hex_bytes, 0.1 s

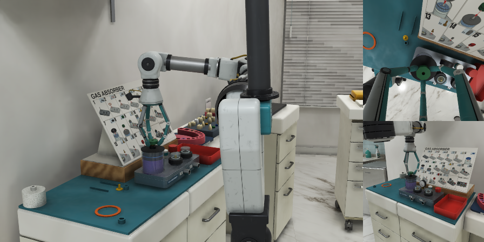R -109 500 1689, 1 100 -1, 62 0 78, 33, tips 0 -23 199, 18 14 199, -20 10 200. Base. Camera 665, 0 24 97, 100 1 0

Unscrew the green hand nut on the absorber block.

8008068007FD7FC561E678008008008157EC813804810800800800800
